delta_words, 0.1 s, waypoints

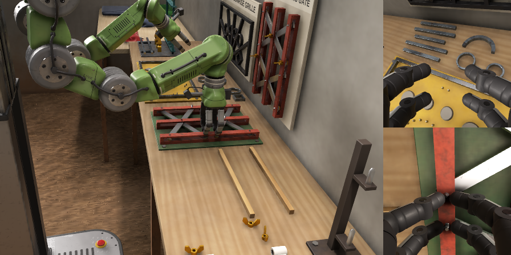R 85 552 1042, 0 100 0, -18 0 98, 4, tips 18 -9 145, 18 11 146, -18 11 145, -18 -12 146. L -23 406 1513, 47 64 60, 56 31 -77, 36, tips 18 26 147, 18 -26 147, -18 -26 147, -18 26 146. Base. Camera 1447, 2 46 89, 100 -5 0

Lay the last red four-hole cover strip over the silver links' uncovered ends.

R left 1 tipaway 0 close 4t500505495i500487492m500487492r500515491 L right 0 tipaway 0 open 1i500500500m500500500r500499500 B500500500
